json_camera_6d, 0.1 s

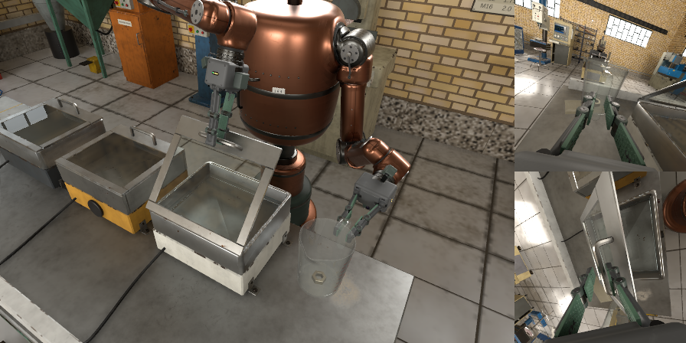R -102 -87 864, -21 93 32, 48 -19 86, 26. L 214 142 837, -63 58 -52, -78 -40 49, 21. Camera 1730, 0 -79 -62
{"right": {"position": [-0.102, -0.087, 0.864], "rotation": [-0.853, -0.329, 0.405, 0.479, -0.187, 0.857], "gripper": 0.026}, "left": {"position": [0.214, 0.142, 0.837], "rotation": [-0.078, -0.709, -0.701, -0.775, -0.399, 0.490], "gripper": 0.021}}

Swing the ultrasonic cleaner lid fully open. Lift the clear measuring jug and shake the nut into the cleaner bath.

{"right": {"position": [-0.100, -0.107, 0.853], "rotation": [-0.853, -0.327, 0.407, 0.472, -0.150, 0.868], "gripper": 0.032}, "left": {"position": [0.201, 0.096, 0.827], "rotation": [-0.062, -0.739, -0.671, -0.699, -0.448, 0.558], "gripper": 0.000}}
